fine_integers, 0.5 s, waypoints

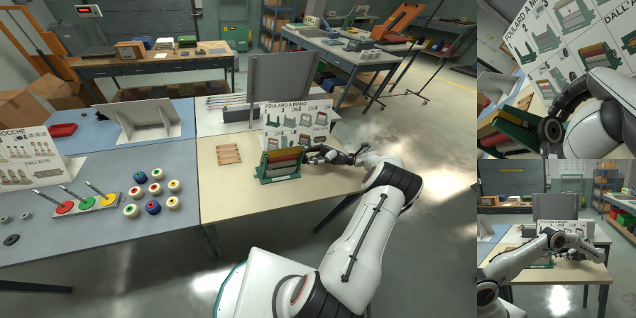R 681 18 912, -52 83 -19, 85 50 -18, 46, tips 21 34 176, 33 99 178, 9 102 178, -14 60 79, -31 59 72. Base. Camera 17 181 1543, 63 22 -74, 32 -95 0
68075,1822,91171,-10107,-14955,-5955,4563,2115,3374,17612,3317,9943,17779,867,10191,17802,-1409,6034,7943,-3111,5927,7187,0,0,0

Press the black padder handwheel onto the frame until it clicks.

67433,2933,91120,-10048,-14913,-5986,3160,2319,6398,16791,3141,8477,17445,821,8483,17277,-1429,6066,7923,-3053,5925,7172,1,-21,0
